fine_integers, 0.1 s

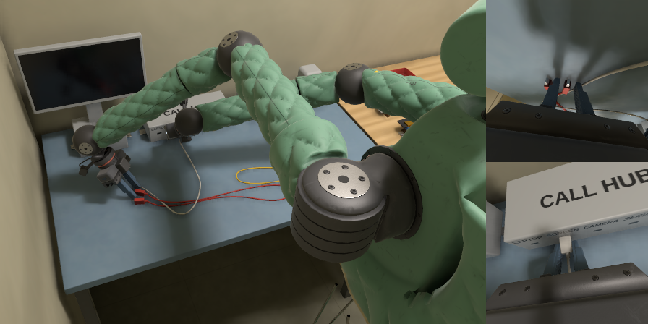R 898 278 37, 67 0 -74, 0 -100 0, 20. L 708 478 19, -29 -44 -85, 84 -54 0, 28. Base. Camera -269 584 1042, 65 -32 -69, -39 -92 5
89848,27763,3683,29289,28,11297,1989,70771,47825,1939,24551,13345,-7007,2790,0,0,0

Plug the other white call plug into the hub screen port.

89643,27757,3781,29266,-9,11298,0,70728,47824,1929,24515,13361,-7012,2790,2,-1,-2
